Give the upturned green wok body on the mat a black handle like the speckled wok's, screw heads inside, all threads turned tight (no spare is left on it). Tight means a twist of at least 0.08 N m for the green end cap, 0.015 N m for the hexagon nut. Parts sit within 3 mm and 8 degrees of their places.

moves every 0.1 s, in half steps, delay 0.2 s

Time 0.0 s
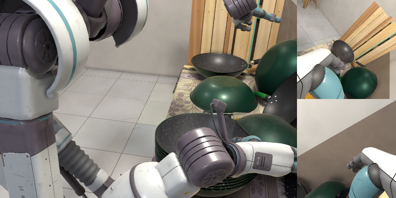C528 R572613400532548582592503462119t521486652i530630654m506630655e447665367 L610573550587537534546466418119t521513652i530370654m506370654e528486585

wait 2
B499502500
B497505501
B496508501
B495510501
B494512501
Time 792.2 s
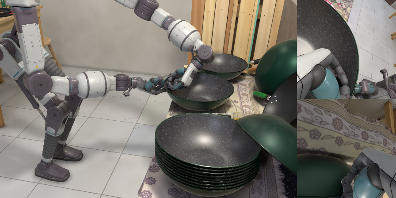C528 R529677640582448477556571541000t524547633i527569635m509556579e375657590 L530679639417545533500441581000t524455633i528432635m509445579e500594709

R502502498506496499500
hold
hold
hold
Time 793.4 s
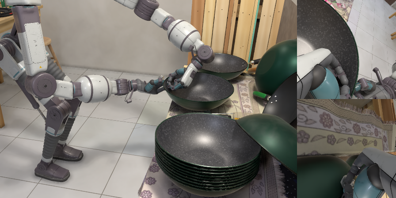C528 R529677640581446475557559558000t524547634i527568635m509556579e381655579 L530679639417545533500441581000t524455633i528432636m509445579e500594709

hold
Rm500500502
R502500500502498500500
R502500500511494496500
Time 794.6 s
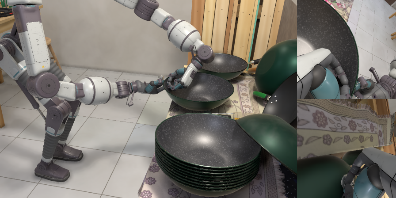C528 R529677640579445474556550566000t523547633i527568636m509556579e386653573 L530679639417545533500441581000t524454633i528432636m509445579e500594709

L500500500t500501500i500501500
Li500499500
hold
Lt500502500i500498500
Lt500502500i500498500
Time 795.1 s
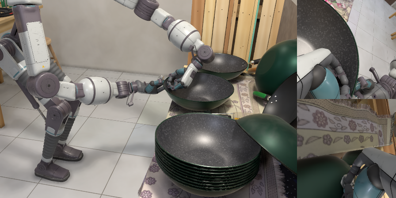C528 R529677640579445474556550566000t523547633i527568636m509556579e386653573 L530679639417545533500441581000t524456633i528430635m509445579e500594709

Rt502506497i501495497 Lt500505500i499496500
Rt502504498i501497498 Li499496500
Rt501503498m500500501 Lt500505500
Rt502504498 Li500499500
Rt501505498i500496498 Lt500502501
Rt501504498i500497498
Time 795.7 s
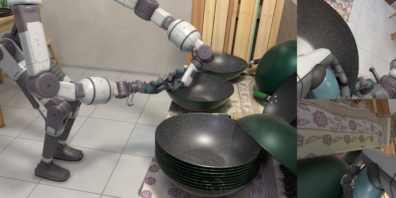C528 R529677640579445474556550566000t524546633i528568636m509556579e386653573 L530679639417545533500441581004t524460632i527427635m509445579e500594709

Rt501505498i500496498
Rt501503499i500498499
Rm500500501 Lt500500501
hold
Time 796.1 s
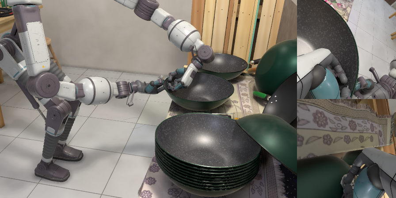C528 R529677640579445474556550566000t523546633i527568636m509556580e386653573 L530679639417545533500441581004t524460633i527427635m509445579e500594709

Rm500500502
Rt501502499i500499499m500500501 Lt500500501
Rt500501500i500499500m500500499
Rt500499500i500501500 Lt500499501
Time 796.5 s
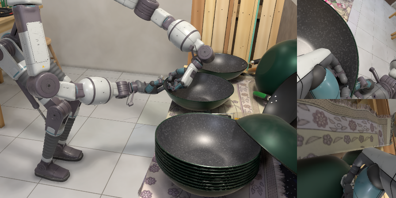C528 R529677640579445474556550566000t523546633i527568636m509556581e386653573 L530679639417545533500441581004t524460633i527427635m509445579e500594709

hold
Rt500498500i500502500
Rt500498500i500502500
Rt500495500i499505500
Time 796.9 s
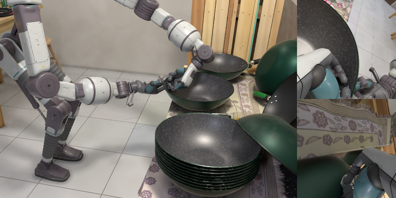C528 R529677640579445474556550566000t523546633i527569635m509556580e386653573 L530679639417545533501441581003t524459633i527427635m509445579e500594709

Rt500496500i499506500
Rt500498500i499506500 Lt499500499
hold
hold
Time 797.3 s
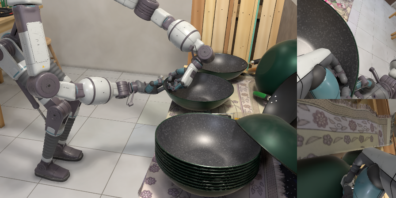C528 R529677640579445474556550566003t523541633i527574635m509556580e386653573 L530679639417545533500441581003t524459634i527427635m509445579e500594709

hold
hold
hold
Ri499500501 Lt501500500
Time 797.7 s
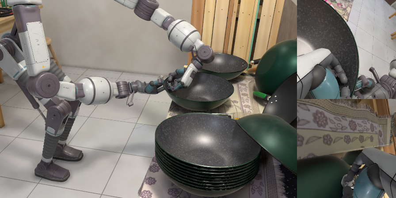C528 R529677640579445474556550566004t523541633i526576635m509556580e386653573 L530679639417545533500441581003t523459633i527427635m509445579e500594709

Ri500500501
Ri500499501
hold
hold
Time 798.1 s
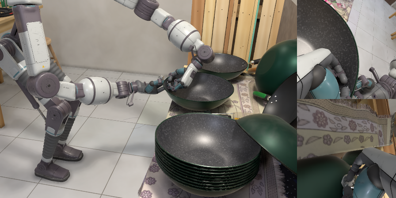C528 R529677640579445474556550566004t523541633i526575636m509556580e386653573 L530679639417545533500441581003t524459633i527427635m509445579e500594709

Ri500499500
hold
Ri500499500
Ri500499500
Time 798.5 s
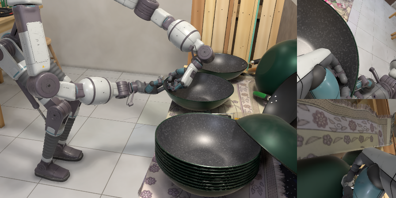C528 R529677640579445474556550566003t523541633i526575636m509556580e386653573 L530679639417545533500441581003t524459633i527427635m509445579e500594709

hold
hold
hold
hold
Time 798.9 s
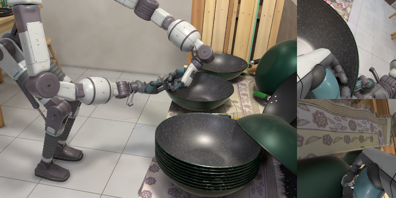C528 R529677640579445474556550566003t523542633i527574636m509556580e386653573 L530679639417545533500441581003t524459633i527427635m509445579e500594709

hold
hold
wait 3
R500500500498500500500
R500500500489506504500
